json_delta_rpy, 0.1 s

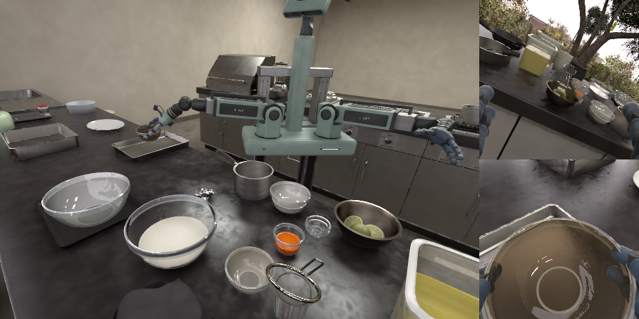R 76 -803 100, 0 -80 -60, -99 -8 12, 111, tips 0 -69 146, 12 61 147, -12 58 148. L 545 331 209, 69 -72 -7, -63 -64 43, 126, tips 0 75 145, 12 -74 147, -12 -74 147. Camera 1262 -418 492, -90 7 -42, 6 100 3

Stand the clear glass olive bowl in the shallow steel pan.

{"right": {"position": {"x": -0.1, "y": 0.5, "z": -10.4}, "rotation": {"roll": 0.2, "pitch": -1.2, "yaw": -0.4}, "grip": 0.76}}
